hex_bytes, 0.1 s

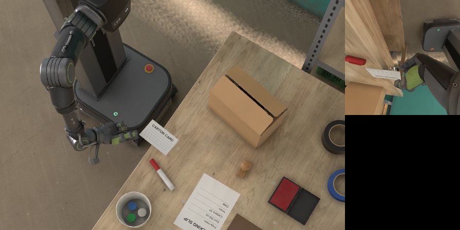R -217 1989 622, 99 -2 17, -3 96 27, 36, tips 16 24 113, 25 76 114, 7 76 114, -12 46 64, -26 44 58. Camera 2008, -4 94 33, 100 4 0

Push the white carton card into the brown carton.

8058358007F278B721918800800800800800800800800800800800800800800800
